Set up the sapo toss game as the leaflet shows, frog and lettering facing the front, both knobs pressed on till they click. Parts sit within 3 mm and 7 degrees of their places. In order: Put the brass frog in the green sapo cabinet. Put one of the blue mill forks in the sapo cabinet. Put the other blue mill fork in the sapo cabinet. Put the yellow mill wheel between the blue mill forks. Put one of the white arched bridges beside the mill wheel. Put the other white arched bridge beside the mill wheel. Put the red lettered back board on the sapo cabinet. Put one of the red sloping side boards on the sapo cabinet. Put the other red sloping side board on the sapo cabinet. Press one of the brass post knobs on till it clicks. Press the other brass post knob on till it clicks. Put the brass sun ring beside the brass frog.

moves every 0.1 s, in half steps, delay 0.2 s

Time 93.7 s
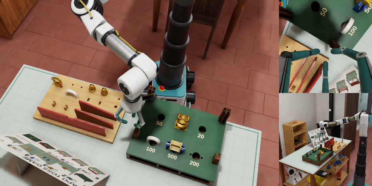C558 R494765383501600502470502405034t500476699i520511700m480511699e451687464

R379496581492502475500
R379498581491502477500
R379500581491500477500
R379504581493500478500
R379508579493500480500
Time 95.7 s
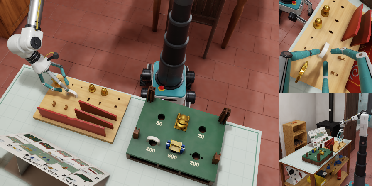C558 R416785434545588486469501405034t500476699i520511700m480511699e416673517

hold
hold
R504496501
R504496499
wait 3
R501496502
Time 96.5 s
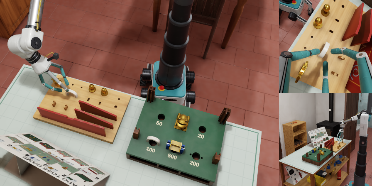C558 R416786434545588486469501405034t500476699i520511700m480511699e417673517

hold
R503498503
R508508502498500501500
R513520499t500503500i498499500m502499500
R517530498t500505500i496497500m504498500
R515532498t500505500i496497500m504498500
R513524499t500505500i496498500m504498500
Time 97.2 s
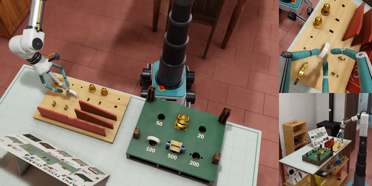C558 R417788434545588485469500405031t500478699i519511699m481511699e417674517

Rt500505500i495498500m504498500
Rt500505500i496498500m504498500
Rt500499500i500499500m504497500
Rt500502499i498498499m501499499
Rt500509497i491494497m507495497
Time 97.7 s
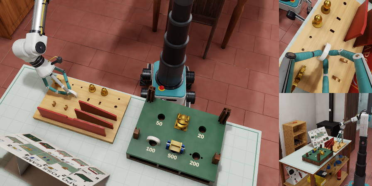C558 R418792433544588485469500405018t500484700i513508700m487508700e418677516

Rt500515495i485491494m512492495
Rt500517494i483488493m516489493
Rt500517494i490488494m511489494
Ri493488496m508489496
Rt500516495i494488496m507488496
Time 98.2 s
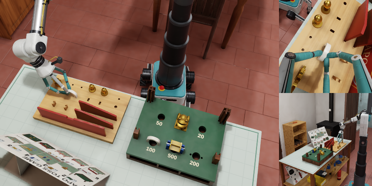C558 R418792433544588485469500405008t500485699i504507697m494507697e418677516

Ri494487496m506488496
hold
Ri495487496m506487496
hold
Rt500517494i496486496m505487496
R502490500
R502478500
R502464500i497487497m503487497
R503454503
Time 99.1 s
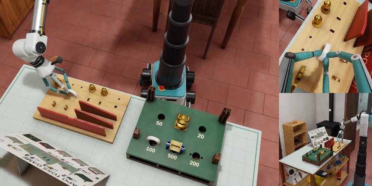C558 R418792433545588485469500405008t500484699i505505697m494505697e418677516

R503458503i498487497
R501470502
R503484503
hold
hold
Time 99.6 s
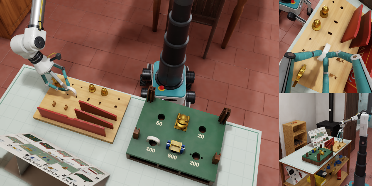C558 R418785433544588485469499405008t500484699i505505698m494505698e416673518

hold
R514480495
R528464486
R552440474
R573424463
R592418453
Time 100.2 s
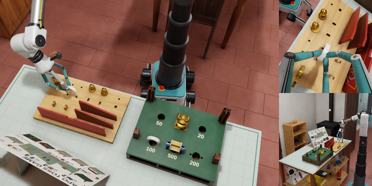C558 R420782432544588485469500405008t500484699i505505698m494505698e416671518

R604420446500500498500t500519493i499487497m502487497
R612428439
R617434436
R619440435499498498500e510516459
R621444435
